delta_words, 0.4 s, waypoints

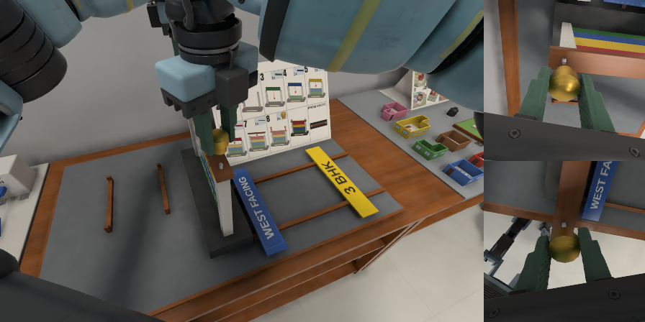R -35 213 250, 0 100 0, 70 0 71, 30. L -142 212 526, -1 100 0, 26 0 -97, 30. Base. Head 15 46. Camera 559, 0 72 69, 100 0 0

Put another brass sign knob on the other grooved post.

R down 5 tipaway 0 close 30 L right 1 down 5 tipaway 0 close 30 B500500500
